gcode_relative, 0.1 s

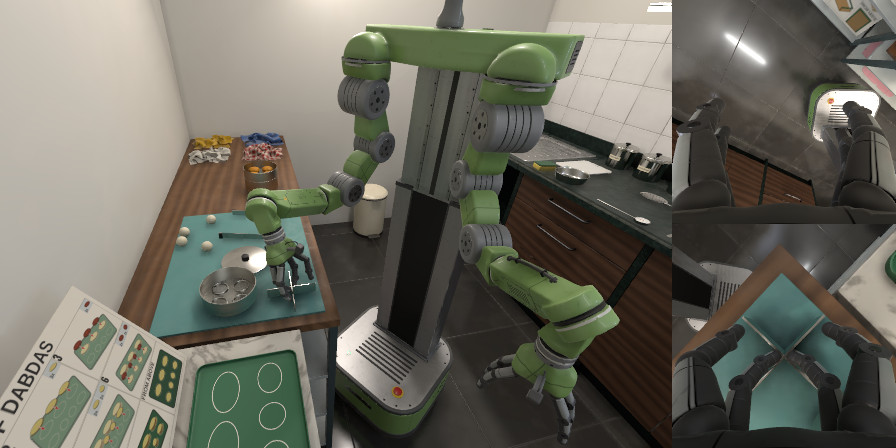R 417 -134 49, -8 39 -92, 98 19 0, 86, tips 18 -51 147, 18 50 147, -18 11 148, -18 -11 148. L 343 454 83, 0 0 -100, 0 -100 0, 126, tips 18 74 147, 18 -74 147, -18 -74 147, -18 74 147. Base. Camera 859 406 708, -63 -56 -54, -68 73 3

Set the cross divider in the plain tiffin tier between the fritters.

T1 G91 G1 X0.2 Y0.7 Z12.6 A-1.1 B-0.2 C-0.7 S85.5
